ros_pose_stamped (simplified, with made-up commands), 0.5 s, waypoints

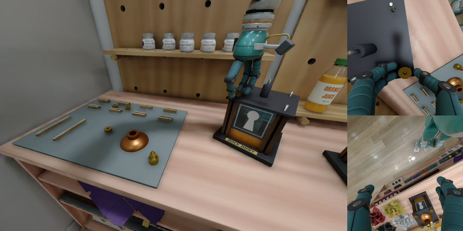R 270 -327 386, 0 0 -100, 0 100 0, 126, tips 0 -75 146, 12 74 147, -12 74 147. L 551 180 181, 1 -1 -100, -98 19 -1, 34, tips 0 26 145, 12 -25 147, -12 -25 147. Base. Head 45 32. Camera 172 63 318, 60 60 -53, 71 -71 0
right_pose: {position: {x: 0.2695, y: -0.3266, z: 0.3862}, orientation: {x: -0.001, y: 1.000, z: 0.001, w: 0.000}}
right_gripper: {position: 0.1261}
right_thumb: {thumb_x: 0.0000, thumb_y: -0.0749, thumb_z: 0.1456}
right_index: {index_x: 0.0115, index_y: 0.0736, index_z: 0.1467}
right_middle: {middle_x: -0.0115, middle_y: 0.0736, middle_z: 0.1467}
left_pose: {position: {x: 0.5508, y: 0.1797, z: 0.1815}, orientation: {x: -0.636, y: 0.772, z: -0.004, w: 0.000}}
left_gripper: {position: 0.0339}
left_thumb: {thumb_x: 0.0000, thumb_y: 0.0260, thumb_z: 0.1453}
left_index: {index_x: 0.0115, index_y: -0.0251, index_z: 0.1468}
left_middle: {middle_x: -0.0115, middle_y: -0.0250, middle_z: 0.1467}
base: {forward: 0.0000, left: 0.0000, turn_left: 0.000}
head: {pan: 0.785, tilt: 0.559}

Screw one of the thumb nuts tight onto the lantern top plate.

right_pose: {position: {x: 0.2695, y: -0.3265, z: 0.3861}, orientation: {x: -0.001, y: 1.000, z: 0.001, w: 0.000}}
left_pose: {position: {x: 0.5512, y: 0.1801, z: 0.1807}, orientation: {x: -0.929, y: 0.370, z: -0.003, w: -0.001}}
left_gripper: {position: 0.0344}
left_thumb: {thumb_x: 0.0000, thumb_y: 0.0264, thumb_z: 0.1452}
left_index: {index_x: 0.0115, index_y: -0.0255, index_z: 0.1468}
left_middle: {middle_x: -0.0115, middle_y: -0.0257, middle_z: 0.1466}
head: {pan: 0.783, tilt: 0.559}
